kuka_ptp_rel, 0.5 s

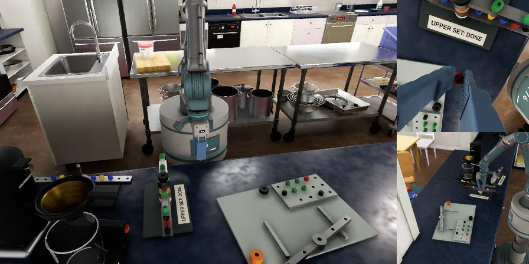R joints 18 16 126 1 37 -99, 425 -127 185, 1 1 -100, -98 18 -1, 14. Torso joints 316. Base. Camera 1120 -377 720, -81 29 -52, 34 94 -1

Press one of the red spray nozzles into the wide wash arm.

PTP_REL {A1 20.01, A2 0.83, A3 -4.48, A4 0.23, A5 3.94, A6 -17.84}
GRIP(0.0)
